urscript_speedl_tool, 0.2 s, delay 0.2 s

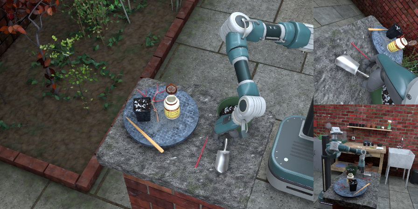R 166 1367 911, 17 98 -5, -96 18 24, 34, tips 15 22 124, 24 71 126, 6 71 125, -10 40 66, -22 39 60. Camera 1416, -6 78 63, 100 7 0

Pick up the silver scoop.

speedl(in_tool([0.001, 0.011, 0.022, 0.00, 0.00, 0.00]), a=5)
rq_move(163)
set_thumb([0.000, 0.000, 0.000])
set_index([0.000, 0.000, 0.000])
set_middle([0.000, 0.000, 0.000])
set_ring([0.000, 0.000, 0.000])
set_little([0.000, 0.000, 0.000])
